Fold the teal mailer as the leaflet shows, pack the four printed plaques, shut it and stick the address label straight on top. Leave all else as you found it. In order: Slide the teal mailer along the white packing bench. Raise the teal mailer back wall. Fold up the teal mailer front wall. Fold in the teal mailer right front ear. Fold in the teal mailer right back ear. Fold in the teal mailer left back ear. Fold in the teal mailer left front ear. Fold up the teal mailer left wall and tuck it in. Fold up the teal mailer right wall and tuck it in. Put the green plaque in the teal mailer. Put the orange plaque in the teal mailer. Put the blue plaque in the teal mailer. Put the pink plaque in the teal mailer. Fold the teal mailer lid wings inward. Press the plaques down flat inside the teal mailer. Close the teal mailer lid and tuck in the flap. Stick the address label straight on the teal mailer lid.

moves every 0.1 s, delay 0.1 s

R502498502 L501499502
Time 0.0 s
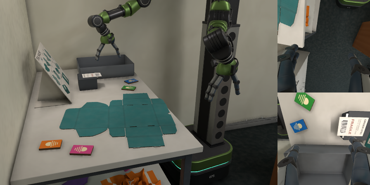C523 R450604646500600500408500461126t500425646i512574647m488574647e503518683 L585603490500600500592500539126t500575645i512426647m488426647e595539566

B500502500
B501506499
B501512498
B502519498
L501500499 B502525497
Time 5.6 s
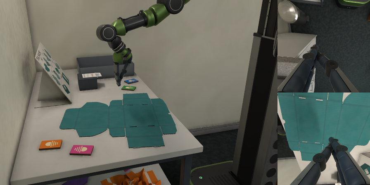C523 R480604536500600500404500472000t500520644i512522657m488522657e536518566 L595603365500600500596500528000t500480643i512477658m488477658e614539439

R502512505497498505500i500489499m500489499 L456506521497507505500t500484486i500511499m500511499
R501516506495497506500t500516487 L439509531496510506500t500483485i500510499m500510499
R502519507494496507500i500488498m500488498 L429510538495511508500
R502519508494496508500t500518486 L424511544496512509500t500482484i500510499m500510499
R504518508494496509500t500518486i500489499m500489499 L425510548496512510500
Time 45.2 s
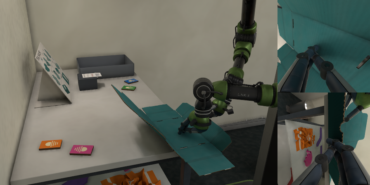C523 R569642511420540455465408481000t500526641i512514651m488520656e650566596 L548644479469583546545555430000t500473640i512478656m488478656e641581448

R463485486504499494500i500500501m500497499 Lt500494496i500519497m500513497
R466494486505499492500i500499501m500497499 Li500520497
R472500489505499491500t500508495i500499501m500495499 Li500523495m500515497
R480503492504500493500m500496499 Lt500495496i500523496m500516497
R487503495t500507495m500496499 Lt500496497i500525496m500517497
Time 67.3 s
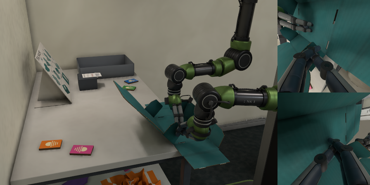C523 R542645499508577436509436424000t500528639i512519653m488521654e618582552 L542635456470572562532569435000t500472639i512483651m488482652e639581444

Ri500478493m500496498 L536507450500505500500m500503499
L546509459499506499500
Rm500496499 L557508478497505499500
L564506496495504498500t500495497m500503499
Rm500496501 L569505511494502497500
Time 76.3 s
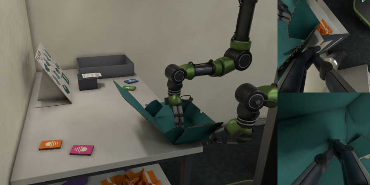C523 R542645498508578438508437423000t500528639i512515652m488520653e619582552 L572639450445577532566564461000t500472639i512483651m488482652e677578449

R499452512513514501500i500491497m500496501 L548498497496481506500t500496497
R498441520515522505500i500498499 L550507494488484512500
R497442524515528510500i500500499 L546517491479488516500
R493454522510534513500m500496500 L537522489475494517500t500495497
R489469518504538514500i500499499 L528522490475497517500m500503500
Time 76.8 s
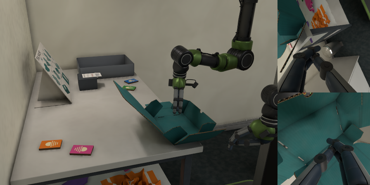C523 R540623506482587455485452413000t500528639i512516651m488521655e623582554 L591642447428570504563567462000t500472639i512483651m488482652e701567439

R485484514497544512500m500496499 L517517492482499513500
R482494512492550508500 L508510495489500508500t500496497
R480499511487555503500 L502504498495500504500
R479500511483559498500m500496499
R479500511480562493500 Lt500495497
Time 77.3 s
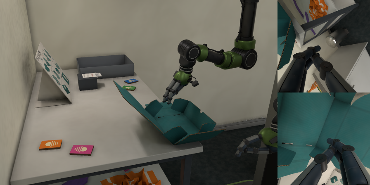C523 R531619512446580474436441450000t500528639i512516651m488521655e626582555 L595646444420560493555567451000t500472639i512483651m488482652e700565422

R479500510477564489500m500496498 L501500500
R481499509479557486500
R484499507482546486500 Lt500496497
R487499507486537486500m500496499
R488500507487534486500m500496500 Lm500503499
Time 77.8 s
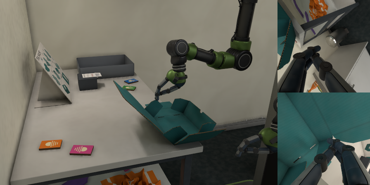C523 R523619516449586494417452528000t500529639i512517651m488520653e617582551 L595647444420560493555567451000t500472639i512483651m488482652e700565422

R484499507486539480500 Lt500495496
R480499509484546473500m500495501
R476498510485548467500m500495500
R475498511487545464500m500495500
R477498511491537466500m500495499 L500500501
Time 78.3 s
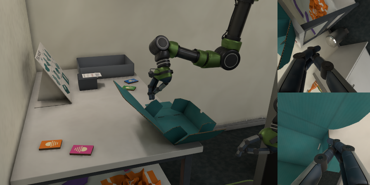C523 R515619519484599497443493582000t500528639i512517651m488521655e598579549 L595647444420560493555567451000t500472639i512483651m488482652e700565422

R481499510494529471500 Lm500503499
R488499507497518481500
Rm500496498
hold
Lm500503500
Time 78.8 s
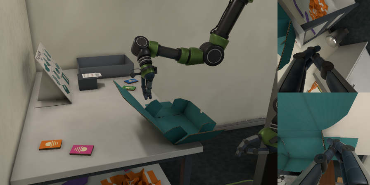C523 R511619522510599492468510594000t500528639i512517651m488520654e585575549 L595647444420560493555567451000t500472639i512483651m488482652e699565421

R501499500500500500500m500496499
Lm500503501
Rm500496500 Lm500503500
hold
Rm500495501
R502499501m500495500 L502500500
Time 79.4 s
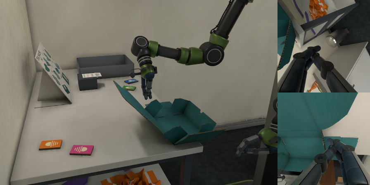C523 R511619522510599492468511594000t500528639i512517651m488521654e585575549 L595647444420560493555567451000t500472639i512483651m488482653e699565422

Rm500495499
Rm500495499 L502500501t500495497
Lm500503499
Rm500496499
L501499500t500497498
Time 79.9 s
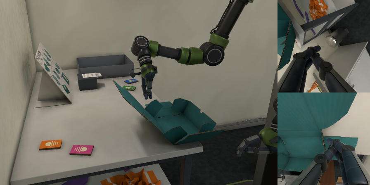C523 R511618522510599492468510594000t500528639i512517651m488521654e585575549 L595647444420560493555567450000t500472639i512483651m488482652e699565421

Lt500497497m500503499
R501498500m500496498 L501498500
R501493500e500492500 L501492500t500496497e500493501
R501484500e500483500 L501484500t500494496e500484501
R501475501m500496500e500476500 L501475501m500503500e500476500
R501471501e499474500 L501472501t500495497e500474500
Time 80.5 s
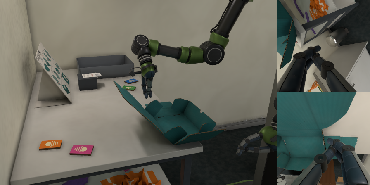C523 R511615522510599492468510594000t500529639i512517651m488520653e585571549 L595643444420560493555567451000t500472639i512483651m488482652e700560421

R501471501e499474500 L501472501e500474500
R501476500e500474500 L501477500t500497497e499475501
R501485500e500482500 L501485500m500503499e499483502
Lt500496497
Lt500494496m500503499
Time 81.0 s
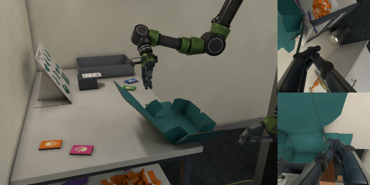C523 R511605522510599492468510594000t500529639i512517651m488521654e585562549 L596633444421560493555567451000t500472639i512484651m488482652e699551421

Li500503500
Lt500495497
Rm500496499 Li500503500m500503499
Lt500496497
Rm500496498 Lt500499499i500501500m500496500
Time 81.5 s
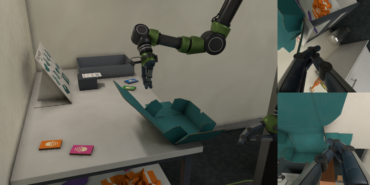C523 R511605522510599492468510594000t500529639i512517651m488520654e585562549 L595633444420560493555567451000t500472639i512483652m488482652e700551421

Lt500521511i500488501m500488501
Rm500496499 Lt500552517i500465499m500465499
Rm500496500 Lt500583514i500451495m500452496
Lt500597507i500445493m500445493
Rm500496501 Li500466492m500466492
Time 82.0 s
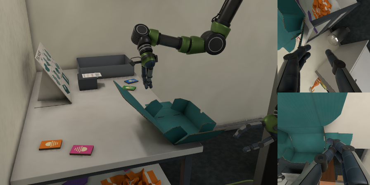C523 R511605522510599492468510594000t500529639i512517651m488520653e585562549 L595633444420560493555567451089t500545656i512440649m488439650e700551421

Lt500526493m500484495
Rm500495500 Lt500512495i500494498m500495498
Rm500495499 Lt500507496
Rt500502499i500500499m500497499 Lt500505498i500500501m500501501
Rt500481510i500513501m500511500 Li500501501
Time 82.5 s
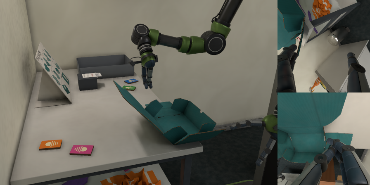C523 R511605522510599492468510594000t500528639i512517651m488521654e585562549 L595633444420560493555567451126t500576646i512424645m488423645e700551421

Rt500449517i500536500m500533498
Rt500418514i500555495m500544495 Lm500501500
Rt500398504i500548495m500547493 Lm500501500
Rt500436490i500533491m500532491 Li500501501m500501500
Ri500516495m500517494 Lt500499499
